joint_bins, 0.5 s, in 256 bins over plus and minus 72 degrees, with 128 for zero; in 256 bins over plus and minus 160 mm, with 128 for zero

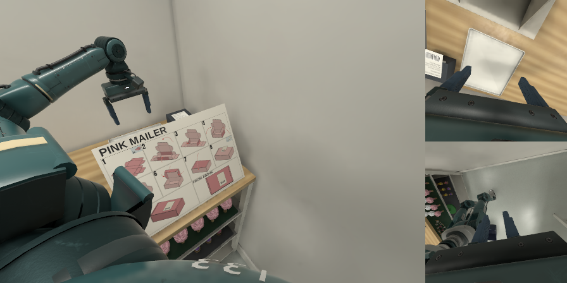R joints 87 134 -59 136 -59 105 19, 137 -424 1160, 2 14 -99, -18 -97 -14, 30. L joints 116 97 -102 88 87 -104 -106, 322 600 1094, -1 -1 -100, -99 14 1, 105. Torso joints 471. Base. Head 39 40. Camera 96 53 1408, 59 48 -64, 63 -78 0

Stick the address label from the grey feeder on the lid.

128 128 128 128 128 128 128 69 121 136 127 144 103 159 91 129 128 128 128 128 128 128
